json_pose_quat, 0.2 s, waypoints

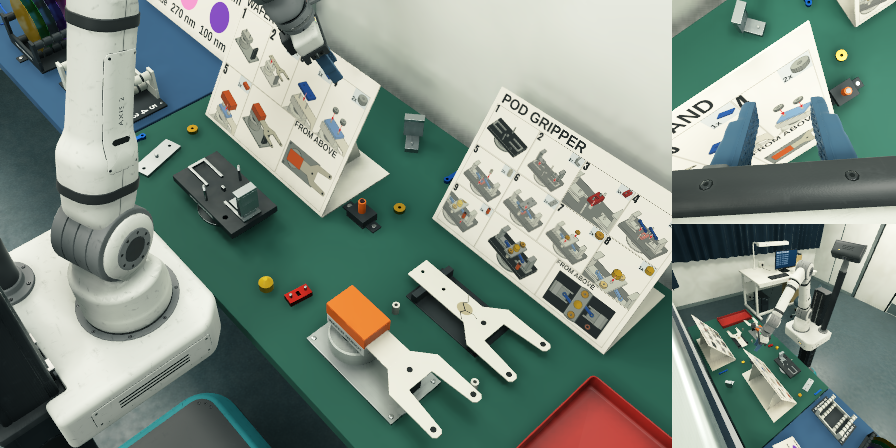R 581 98 302, 42 -21 -88, -48 -88 -2, 42. Base. Camera -132 -737 1142, 42 49 -76, 75 -66 0
{"arm": {"position": [0.581, 0.098, 0.302], "rotation": [0.052, 0.939, -0.241, 0.239], "gripper": 0.042}, "base": [0.000, 0.000, 0.000]}

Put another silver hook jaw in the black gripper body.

{"arm": {"position": [0.667, 0.095, 0.311], "rotation": [0.046, 0.928, -0.276, 0.246]}, "base": [-0.001, 0.000, 0.000]}
